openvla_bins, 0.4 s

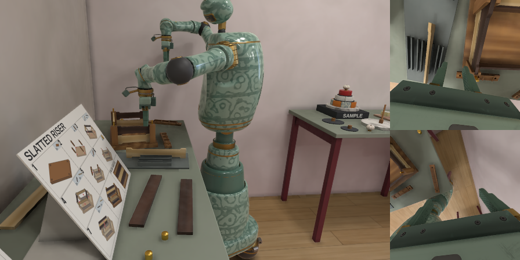R -183 -438 1706, -3 95 31, 1 -31 95, 110. L -221 -36 1205, -4 95 32, -11 -32 94, 36. Base. Camera 485, 4 -95 -31

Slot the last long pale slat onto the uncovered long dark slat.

128 128 128 128 128 128 255 154 150 77 128 136 129 85 128 128 128
